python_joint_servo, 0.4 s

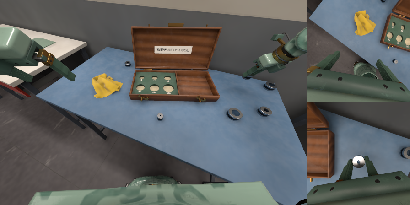R joints 101 71 -87 80 114 -86 25, 578 -500 122, 36 6 -93, 16 -99 0, 35. L joints 122 68 -77 131 144 -125 107, 409 280 262, 34 0 -94, 0 -100 0, 110. Torso joints 268. Base. Camera 170 -3 445, 60 -2 -80, -4 -100 0
right.servo_j([1.758, 1.244, -1.511, 1.403, 1.994, -1.495, 0.437])
right.gripper.move(0.035)
left.servo_j([2.131, 1.194, -1.350, 2.289, 2.507, -2.173, 1.872])
left.gripper.move(0.110)
torso.move(0.268)
base.move(0.000, 0.000, 0.000)

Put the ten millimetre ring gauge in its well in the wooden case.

right.servo_j([1.758, 1.109, -1.519, 1.550, 1.906, -1.506, 0.734])
right.gripper.move(0.025)
left.servo_j([2.128, 1.197, -1.350, 2.291, 2.503, -2.170, 1.869])
